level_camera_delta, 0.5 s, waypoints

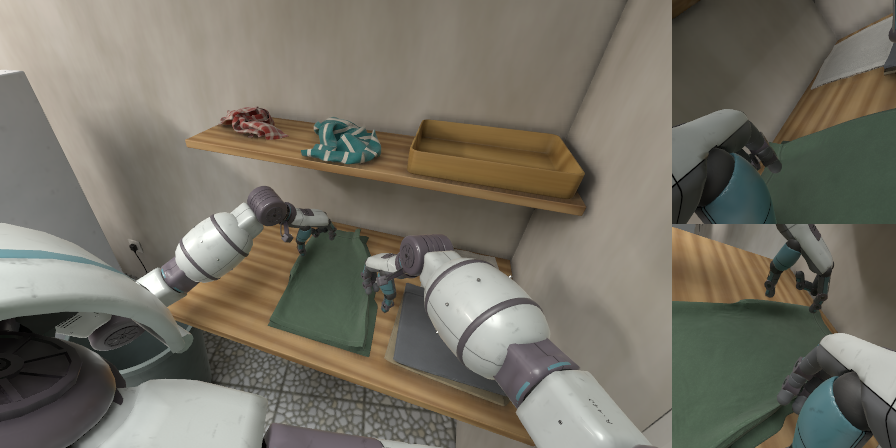R 126 634 579, 1 100 -3, -40 3 92, 51, tips 21 23 153, 30 94 155, 6 94 155. L -45 633 800, 8 97 22, -83 19 -53, 58, tips 21 -5 153, 21 -112 155, 9 -54 93. Base. Camera 1504, 1 57 82, 100 -2 0

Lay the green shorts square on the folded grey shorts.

R490500535503535500508t500496500i500504500m500504500 L475500480487468500510t500508500i500493500m500500500
